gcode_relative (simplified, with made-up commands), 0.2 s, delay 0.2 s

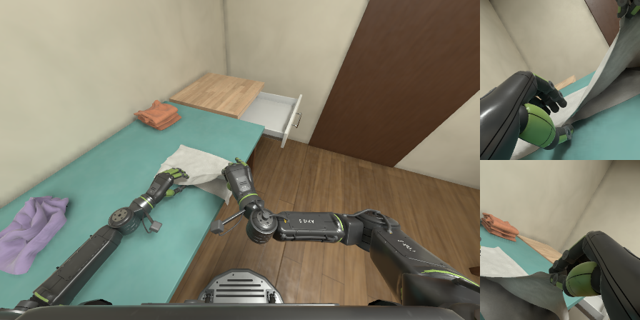R 433 48 921, 67 34 -66, 65 17 74, 0, tips 16 43 124, 23 52 126, 3 49 126, -12 47 122, -28 90 109. L 464 226 827, 61 -43 -67, -63 25 -73, 27, tips 15 -26 124, 21 -68 125, 4 -68 125, -12 -68 122, -28 -70 109. Base. Head 0 48. Camera 100 1 1362, 67 0 -74, 0 -100 0

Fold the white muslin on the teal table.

T1 G91 G1 X0.0 Y0.0 Z0.0 A0.0 B0.0 C0.0 S0.6
T2 G91 G1 X7.9 Y10.9 Z-0.1 A0.0 B0.0 C0.0 S27.4
